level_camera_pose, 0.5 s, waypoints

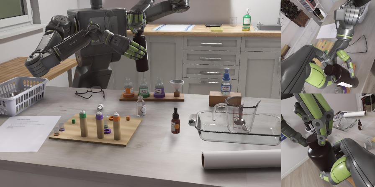R -10 297 1484, 78 49 39, 44 2 -90, 48, tips 15 16 124, 20 79 125, 3 80 125, -13 77 122, -28 76 109. L -19 207 1477, 1 100 1, 76 -1 65, 26, tips 14 -23 124, 24 -63 126, 6 -65 125, -10 -40 66, -22 -39 59. Base. Camera 512, -1 32 95, 100 3 0
R497574621578549539544502410048t500500500i500500500m500500500r500500500l500500500 L495552619501600501576499565026t500500500i500500500m500500500r500500500l500500500 B500500500

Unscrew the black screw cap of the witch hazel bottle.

R497574621578549539544501410034t502548481i499474493m501485496r501492499 L495552619501600500484500599008t502489498i499507498m500505498r500500495l501500497
